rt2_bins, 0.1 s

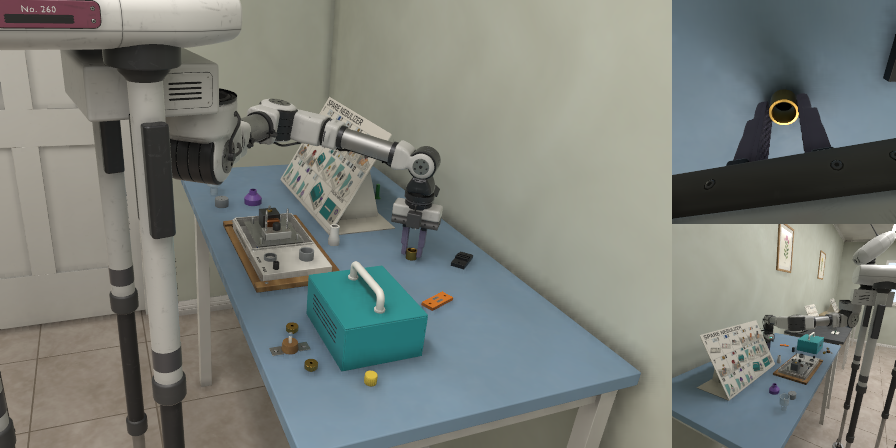R 758 -21 862, 0 0 -100, 64 -77 0, 26. Base. Camera -107 -986 1490, 50 76 -41, 85 -52 7

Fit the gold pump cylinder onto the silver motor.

0 128 128 131 128 128 128 254 128 128 128
